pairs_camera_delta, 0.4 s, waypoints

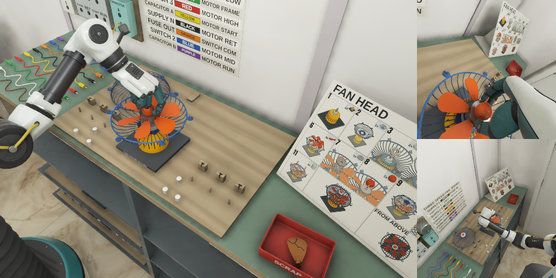R -165 -88 866, -2 69 72, 95 23 -20, 34, tips 15 22 124, 24 72 125, 6 70 126, -10 41 58, -22 40 52. Base. Camera 731, 1 -69 -72

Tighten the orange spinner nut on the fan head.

position x=+0 y=+1 z=-1 rotation rx=+1.1 ry=-34.2 rz=-35.9 grip=+6 thumb thumb_x=+0 thumb_y=-2 thumb_z=+0 index index_x=+0 index_y=+3 index_z=+0 middle middle_x=+0 middle_y=+4 middle_z=-1 ring ring_x=+0 ring_y=+0 ring_z=+5 little little_x=+1 little_y=-1 little_z=+5 | base forward=+0 left=+0 turn_left=+0.0
